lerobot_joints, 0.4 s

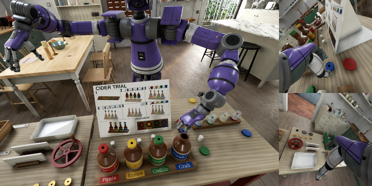R joints 105 73 -62 97 -104 81 -155, 516 -395 410, 0 0 -100, 100 -6 0, 96, tips 15 -12 123, 21 106 124, 4 106 125, -13 107 122. L joints 76 77 -93 91 125 -32 -71, 403 355 57, -1 0 -100, -57 82 0, 46, tips 15 -16 124, 24 -78 125, 6 -78 126, -10 -40 66. Torso joints 486. Base. Camera 871 262 643, -74 -26 -62, -30 95 -4
{"right_j1.pos": 105.3, "right_j2.pos": 72.8, "right_j3.pos": -61.9, "right_j4.pos": 96.7, "right_j5.pos": -104.3, "right_j6.pos": 81.4, "right_j7.pos": -155.3, "right_grip.pos": 100, "right_thumb_x.pos": 15.0, "right_thumb_y.pos": -12.0, "right_thumb_z.pos": 123.1, "right_index_x.pos": 21.1, "right_index_y.pos": 105.7, "right_index_z.pos": 124.2, "right_middle_x.pos": 4.0, "right_middle_y.pos": 106.3, "right_middle_z.pos": 125.3, "right_ring_x.pos": -12.5, "right_ring_y.pos": 106.7, "right_ring_z.pos": 121.6, "left_j1.pos": 75.8, "left_j2.pos": 77.0, "left_j3.pos": -93.4, "left_j4.pos": 91.0, "left_j5.pos": 124.9, "left_j6.pos": -32.2, "left_j7.pos": -71.2, "left_grip.pos": 48, "left_thumb_x.pos": 15.0, "left_thumb_y.pos": -16.3, "left_thumb_z.pos": 124.2, "left_index_x.pos": 23.5, "left_index_y.pos": -77.7, "left_index_z.pos": 125.2, "left_middle_x.pos": 6.3, "left_middle_y.pos": -77.8, "left_middle_z.pos": 125.6, "left_ring_x.pos": -9.8, "left_ring_y.pos": -40.3, "left_ring_z.pos": 65.9, "t1.pos": 485.9, "forward.pos": 0.0, "left.pos": 0.0, "turn_left.pos": 0.0}

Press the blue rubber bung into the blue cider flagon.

{"right_j1.pos": 105.1, "right_j2.pos": 72.9, "right_j3.pos": -62.0, "right_j4.pos": 96.7, "right_j5.pos": -104.3, "right_j6.pos": 81.3, "right_j7.pos": -155.2, "right_grip.pos": 100, "right_thumb_x.pos": 14.9, "right_thumb_y.pos": -12.0, "right_thumb_z.pos": 123.1, "right_index_x.pos": 21.1, "right_index_y.pos": 105.6, "right_index_z.pos": 124.3, "right_middle_x.pos": 3.9, "right_middle_y.pos": 106.3, "right_middle_z.pos": 125.3, "right_ring_x.pos": -12.6, "right_ring_y.pos": 106.7, "right_ring_z.pos": 121.6, "left_j1.pos": 74.9, "left_j2.pos": 74.1, "left_j3.pos": -96.2, "left_j4.pos": 87.1, "left_j5.pos": 129.9, "left_j6.pos": -29.9, "left_j7.pos": -76.9, "left_grip.pos": 42, "left_thumb_x.pos": 15.0, "left_thumb_y.pos": -21.3, "left_thumb_z.pos": 124.2, "left_index_x.pos": 23.5, "left_index_y.pos": -76.7, "left_index_z.pos": 125.2, "left_middle_x.pos": 6.3, "left_middle_y.pos": -75.8, "left_middle_z.pos": 124.6, "left_ring_x.pos": -9.8, "left_ring_y.pos": -40.1, "left_ring_z.pos": 66.4, "t1.pos": 486.7, "forward.pos": 0.0, "left.pos": 0.0, "turn_left.pos": 0.0}
